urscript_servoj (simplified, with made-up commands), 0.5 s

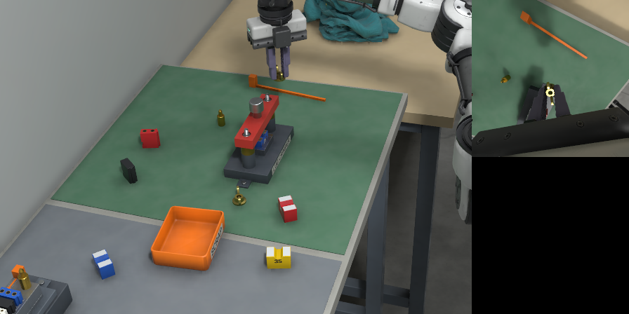R joints 75 106 -79 82 -74 103 -118, 712 -290 113, 0 1 -100, -78 -62 0, 15. Torso joints 544. Base. Camera 167 994 932, 37 -71 -59, -91 -40 -8
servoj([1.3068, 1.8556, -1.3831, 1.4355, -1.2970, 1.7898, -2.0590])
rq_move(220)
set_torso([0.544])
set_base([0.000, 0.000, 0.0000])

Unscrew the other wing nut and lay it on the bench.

servoj([1.3403, 1.7649, -1.5045, 1.5298, -1.3777, 1.6418, -1.8749])
rq_move(255)
